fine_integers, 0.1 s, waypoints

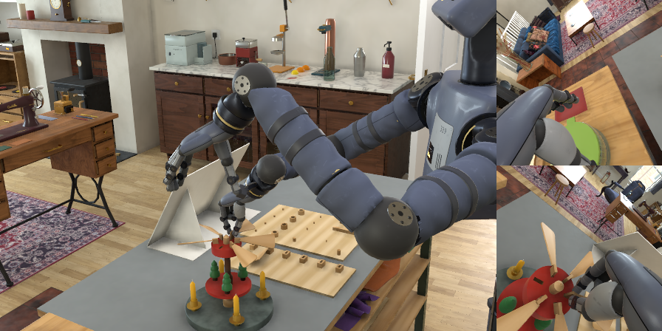R 587 -175 228, 4 -4 -100, 84 -54 5, 0, tips 15 40 125, 16 56 125, 7 44 67, -10 42 60, -21 41 54. L 610 225 521, 0 0 -100, -94 34 0, 96, tips 15 12 123, 21 -106 124, 4 -106 125, -13 -107 122, -28 -104 102. Base. Camera 511 1235 930, 2 -94 -35, -100 -1 -3
58675,-17539,22777,27132,14801,189,0,1546,4002,12450,1647,5646,12549,671,4353,6733,-1007,4188,5965,-2114,4052,5406,61015,22499,52145,18006,-25732,24,9600,1509,1200,12308,2107,-10566,12423,401,-10620,12530,-1251,-10690,12154,-2812,-10438,10221,0,0,0

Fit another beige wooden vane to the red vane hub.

58807,-17261,22068,26728,14615,-851,73,1625,4560,12271,1706,5203,12418,669,4408,6608,-1021,4208,5907,-2087,4085,5358,61005,22502,52096,18003,-25730,26,9600,1509,1198,12309,2107,-10566,12423,401,-10619,12530,-1251,-10691,12154,-2812,-10438,10221,16,-23,7
